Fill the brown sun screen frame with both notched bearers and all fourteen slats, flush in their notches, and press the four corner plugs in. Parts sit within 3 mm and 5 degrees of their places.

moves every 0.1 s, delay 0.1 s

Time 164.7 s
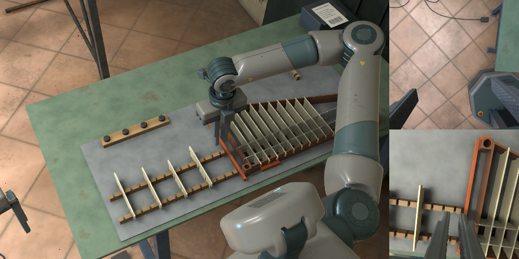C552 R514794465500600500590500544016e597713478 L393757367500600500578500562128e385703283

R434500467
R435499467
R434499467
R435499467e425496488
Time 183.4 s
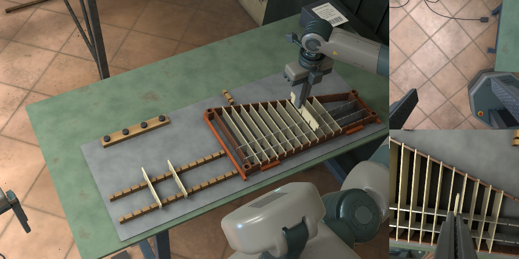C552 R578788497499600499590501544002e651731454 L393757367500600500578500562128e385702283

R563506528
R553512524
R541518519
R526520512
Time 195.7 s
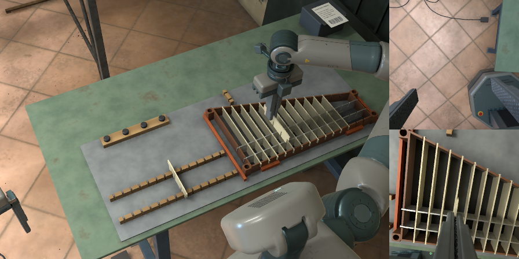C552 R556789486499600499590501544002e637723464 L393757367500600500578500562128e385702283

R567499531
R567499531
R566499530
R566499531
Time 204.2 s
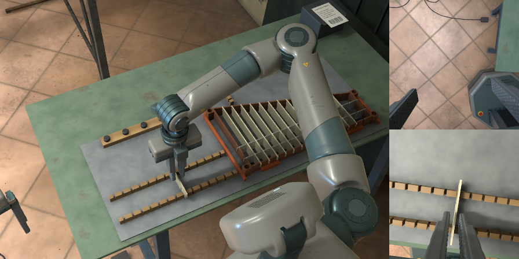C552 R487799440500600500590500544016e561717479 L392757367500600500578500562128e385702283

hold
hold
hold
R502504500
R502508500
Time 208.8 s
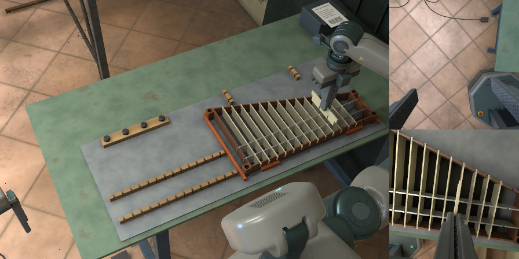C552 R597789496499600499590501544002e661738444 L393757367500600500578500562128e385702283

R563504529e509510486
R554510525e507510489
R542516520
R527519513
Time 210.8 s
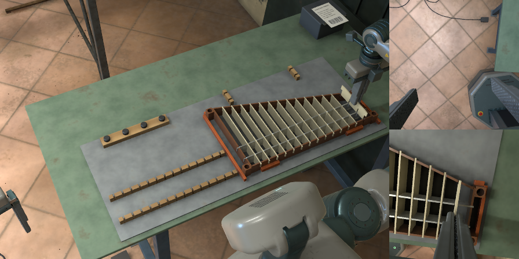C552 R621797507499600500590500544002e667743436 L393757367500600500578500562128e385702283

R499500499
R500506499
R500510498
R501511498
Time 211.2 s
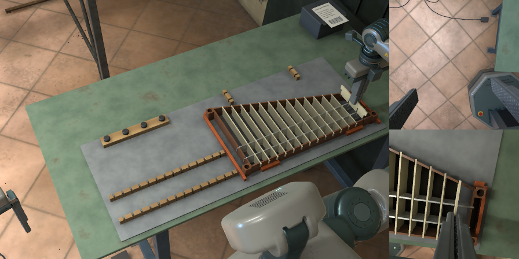C552 R621797508499600500590500544002e667743437 L393757367500600500578500562128e385702283

R500510499
R500508499
R500507499
R500508499
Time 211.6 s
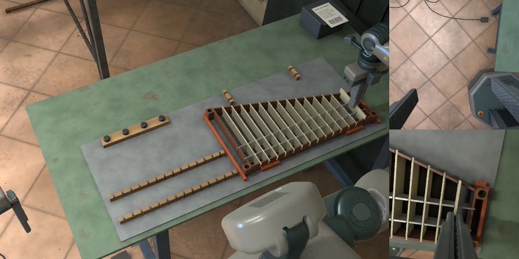C552 R621801508499600500590500544002e667743436 L393757367500600500578500562128e385702283

R500510499
R500511499
R500509498
R500505499
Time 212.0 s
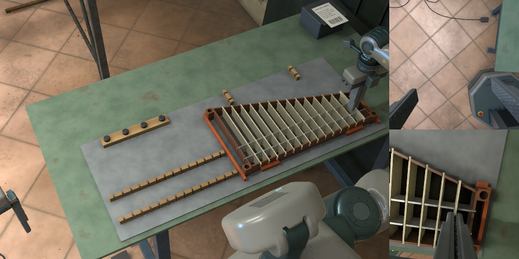C552 R621804508500600500590500544002e667743436 L393757367500600500578500562128e385702283

R500502499
hold
hold
R500499499500500500514
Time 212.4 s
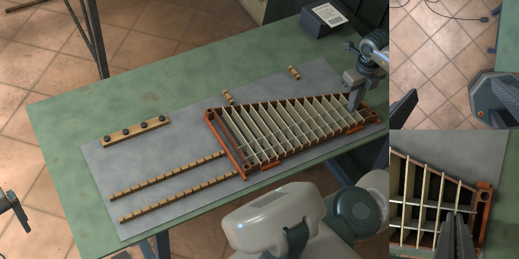C552 R621806508499600500590500544002e667743436 L393757367500600500578500562128e385702283

hold
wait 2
R500497498
R499488498
R496477498
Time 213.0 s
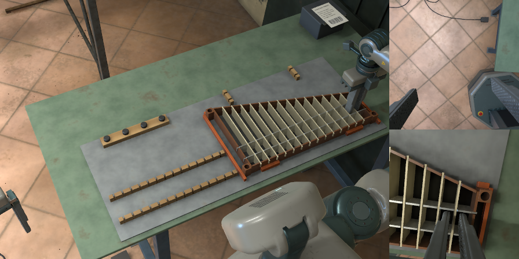C552 R621806508500600500590501544016e667743436 L393757367500600500578500562128e385702283

R483469498
R468467498
R450474497
R438483496500500500520
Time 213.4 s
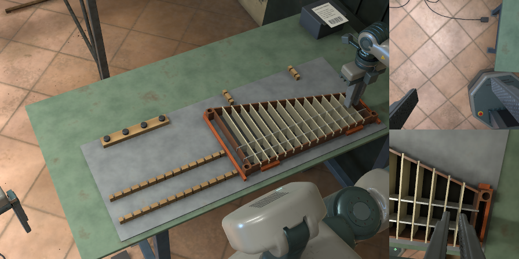C552 R617798507499600500590501544016e666742438 L393757367500600500578500562128e385702283

R430491495
R427496494
R426498494
R427499494
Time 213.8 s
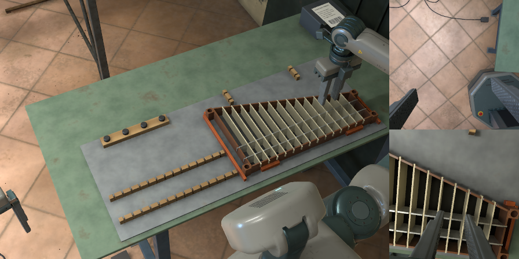C552 R596794506500600500590500544036e658737448 L393757367500600500578500562128e385702283

R426499494e458481537
R426499495e454480537
R426499495e449479537
R426499495e447482535
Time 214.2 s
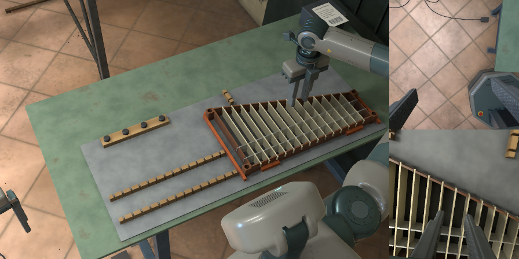C552 R573795505500600500590500544036e645731459 L393757367500600500578500562128e385702283

R427498495e444483533
R427499494e441484531
R427498494
R426499495
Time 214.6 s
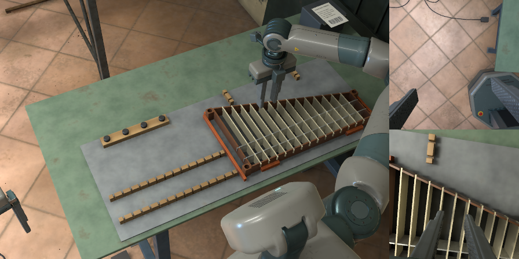C552 R553795503500600500590500544036e628725470 L393757367500600500578500562128e385702283

R426499495
R426499495
R426499495
R427499495e429493514
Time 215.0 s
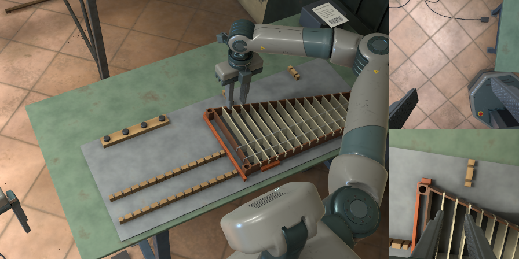C552 R526794502500600500590500544036e608722477 L393757367500600500578500562128e385702283

R427499495e428492510
R427499495
R427500495
R428502495
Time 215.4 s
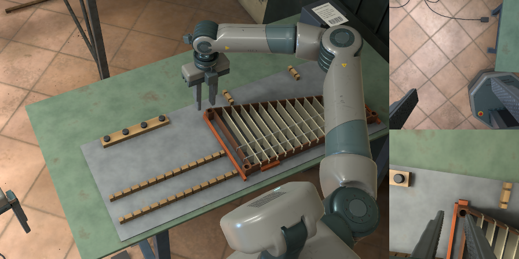C552 R503794500500600500590500544036e586719481 L393757367500600500578500562128e385702283

R431506495
R438512495
R453520496
R469525497
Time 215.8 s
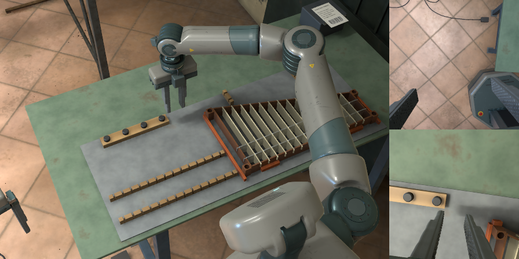C552 R481796499500600499590500544036e564720480 L392757367500600500578500562128e385702283

R484520499
hold
hold
hold
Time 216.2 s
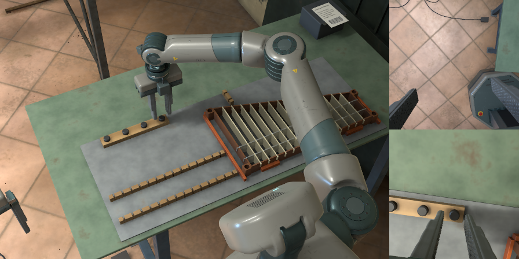C552 R473803498500600500590500544036e556724479 L392757367500600500578500562128e385702283

R501500500500500500500
hold
hold
R502503499
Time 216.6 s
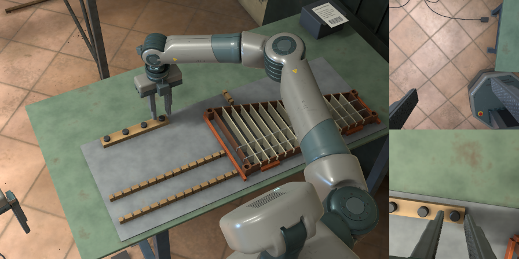C552 R472803498500600500590500544036e555725479 L392757367500600500578500562128e385702283

R503506499
R503510499
R502511500
R501510500
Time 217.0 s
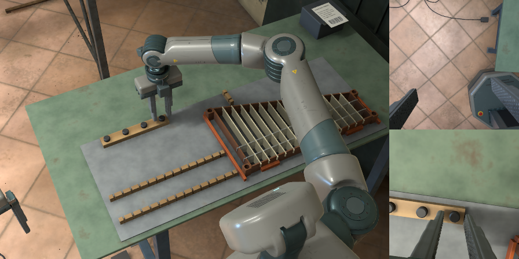C552 R473805498500600500590500544036e556725480 L392757367500600500578500562128e385702283

R501507500
R501504499
hold
hold
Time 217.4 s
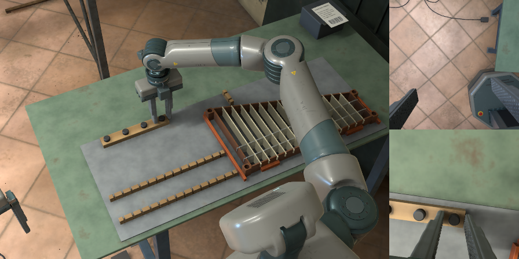C552 R473808498500600500590500544036e556727480 L392757367500600500578500562128e385702283

R501499500500500500464
R501499500
hold
hold
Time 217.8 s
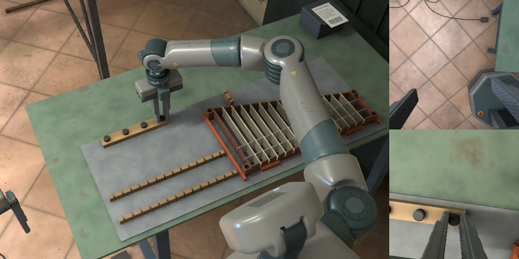C552 R473808498500600500590500544019e555727480 L392757367500600500578500562128e385702283

hold
R502497499
R501493499
R501488499
R503482500
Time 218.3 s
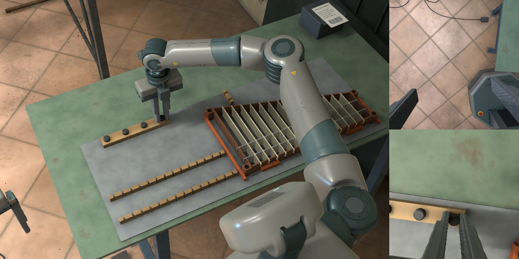C552 R473808498500600500590500544019e556727480 L392757367500600500578500562128e385702283

R513471501
R526462503
R545465505
R561475506e555486504
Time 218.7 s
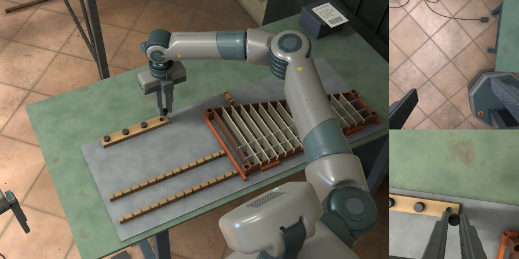C552 R477798499500600500590500544019e559723480 L392757367500600500578500562128e385702283

R570487507e564493503
R572495507e564498501
R565503506e557503499
R554507505
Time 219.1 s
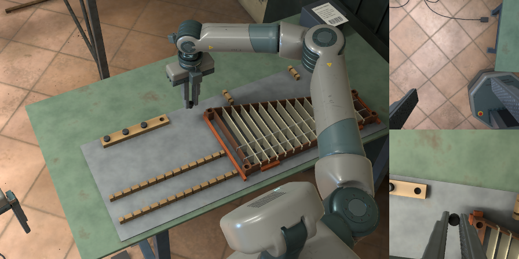C552 R498794501499600500590501544019e579719481 L393757367500600500578500562128e385702283

R537511503
R522513502
R511511500
hold
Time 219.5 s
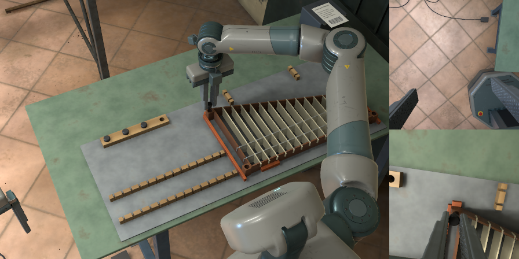C552 R509798503500600500590500544019e591721481 L393757367500600500578500562128e385702283

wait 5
R501499500
hold
hold
R501501500
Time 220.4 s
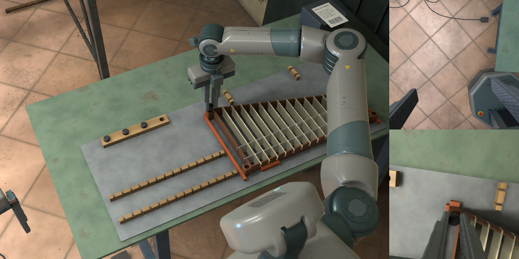C552 R510799503500600500590500544019e592722481 L393757367500600500578500562128e385702283

R501503500
R501504500
R501504500
R501506499
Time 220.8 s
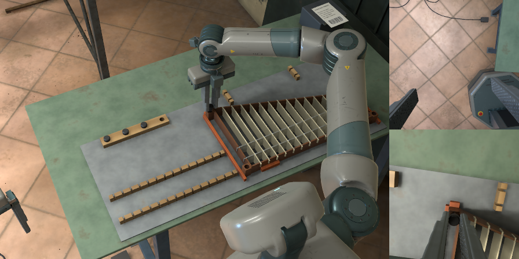C552 R510800503500600500590500544019e592722481 L393757367500600500578500562128e385702283

R501508499
R501510500
R501512500
R501512500
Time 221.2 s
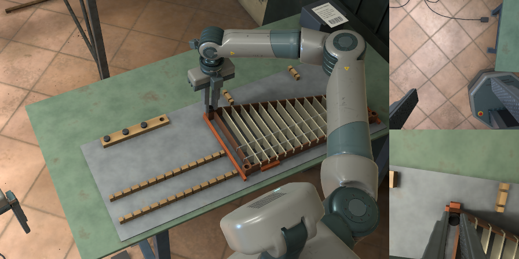C552 R510801503500600500590500544019e592723481 L393757367500600500578500562128e385702283

R501513500
hold
hold
R502505500
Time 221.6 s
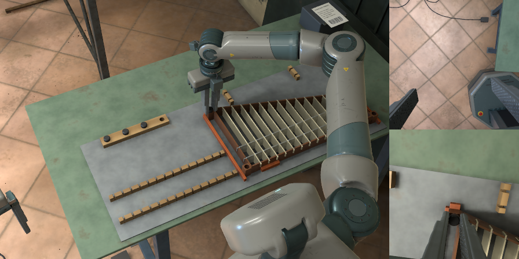C552 R510803503500600500590500544019e592724481 L393757367500600500578500562128e385702283

R502501500
R502499500
R501497500
R501496500
hold
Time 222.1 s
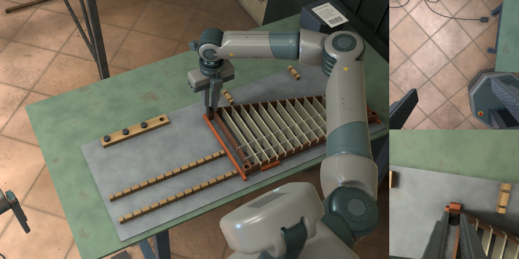C552 R510803503500600499590500544019e592724481 L392757367500600500578500562128e385703283

hold
R501496500501500500518
hold
hold
hold
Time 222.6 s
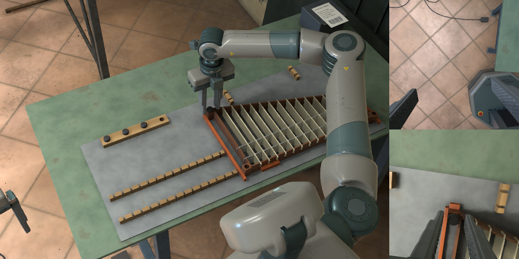C552 R510802503500600500590500544037e592724481 L393757367500600500578500562128e385702283

R501499499
R499490498
R496479497
R482472495
R467473492
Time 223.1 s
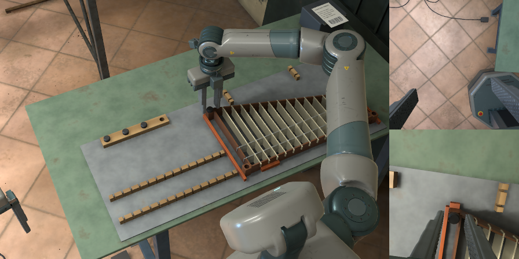C552 R510800503500600500590500544037e592723481 L393757367500600500578500562128e385702283

R450479489e451486501
R440487486
R435493485
R433497484
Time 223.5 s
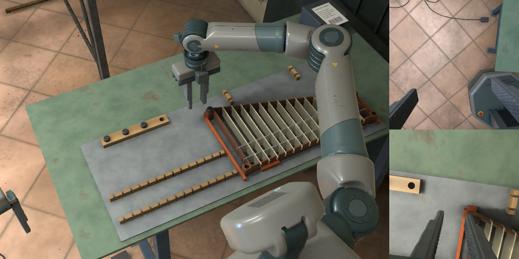C552 R497793500500600500590500544037e580719481 L393757367500600500578500562128e385702283

R432500484
R433503484
R438512485
R447520487
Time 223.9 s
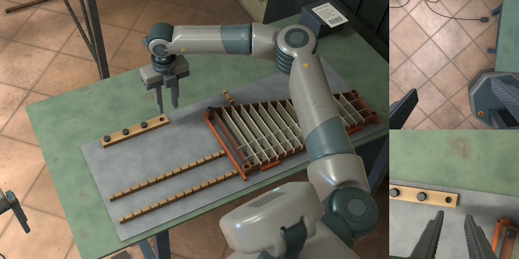C552 R475792495501600500590500544037e559718479 L392757367500600500578500562128e385702283

R462527491
R477529494
R489522497
hold
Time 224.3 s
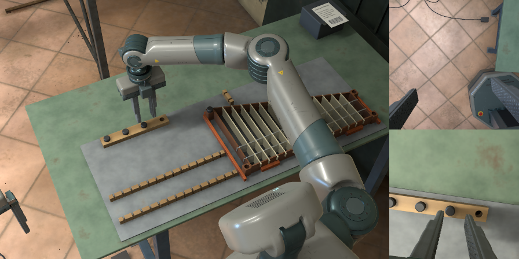C552 R461800492501600500590499544037e544723476 L392757367500600500578500562128e385702283

hold
hold
hold
R501503500
R501507500
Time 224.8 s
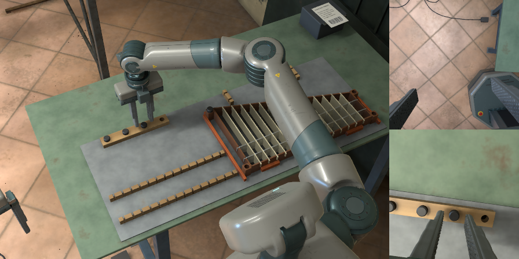C552 R459803491500600500590500544037e543725476 L392757367500600500578500562128e385702283

R501510500
R501511500
R501510500
R501508500
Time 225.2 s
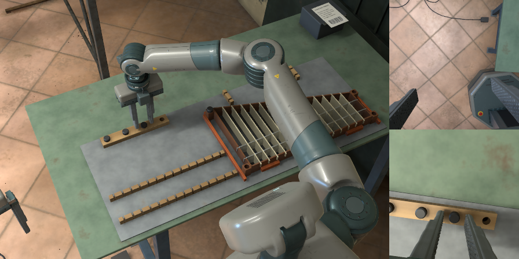C552 R459806491500600500590500544037e543726476 L392757367500600500578500562128e385702283

R501505500
hold
hold
R502499499500501500464
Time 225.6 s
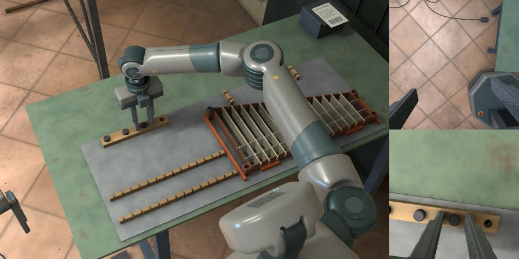C552 R459808491500600500590500544037e542728476 L392757367500600500578500562128e385702283

hold
hold
hold
hold
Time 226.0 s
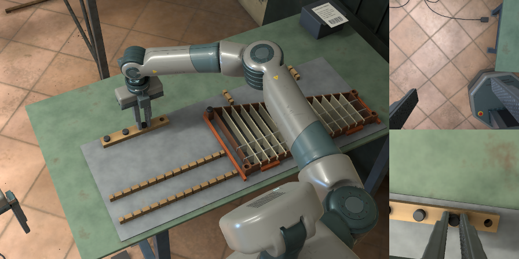C552 R459808491500600500590500543019e543728476 L392757367500600500578500562128e385702283

R501497500
R501493500
R501488500
R503482499
R512471494e511482501
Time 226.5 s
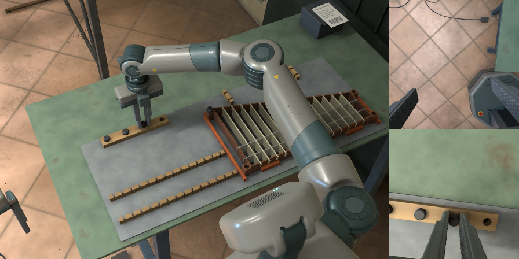C552 R459807491500600500590500543019e543727476 L392757367500600500578500562128e385702283

R524463487e524475504
R540465478
R555474471499500500500
R564486466
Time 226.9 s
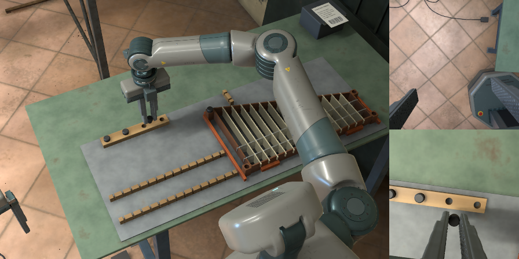C552 R467796487500600501590500544019e549720477 L392757367500600500578500562128e385702283

R569493464
R570498462
R570499462e563497502
R570500461e561497499
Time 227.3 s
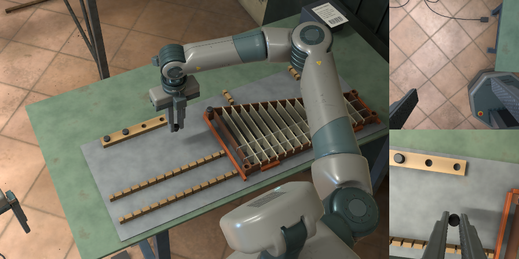C552 R487794477499600501590501544019e570716480 L392757367500600500578500562128e385702283

R570500461
R570499461
R570500462
R569500462
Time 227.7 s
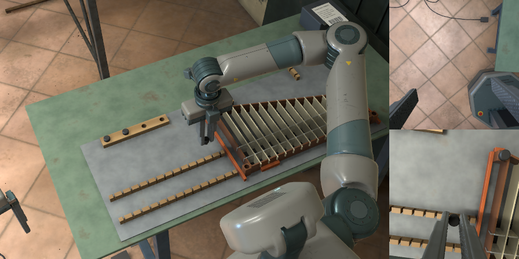C552 R509794465499600501590501544019e590716480 L393757367500600500578500562128e385702283

R566502463e559508488
R559504467e552508487
R549508473e543509488
R534512481
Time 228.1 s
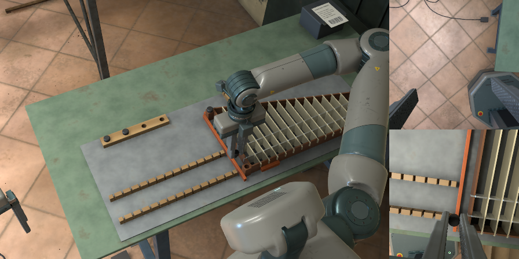C552 R529794454499600501590501544019e610718476 L393757367500600500578500562128e385702283

R520514489
R509511494
R504506497500499500500
hold
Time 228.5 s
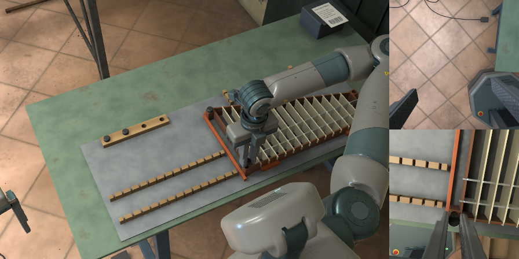C552 R536798451500600500590500544019e617721474 L393757367500600500578500562128e385703283

R501500499
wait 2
R500500500
R499500501
R499501501
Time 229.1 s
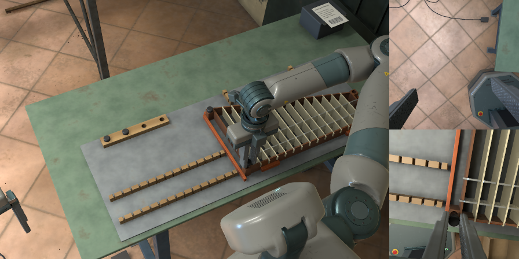C552 R536799451500600500590500544019e617721474 L393757367500600500578500562128e385702283

R500502501
R500503500
R501504500
R501506499
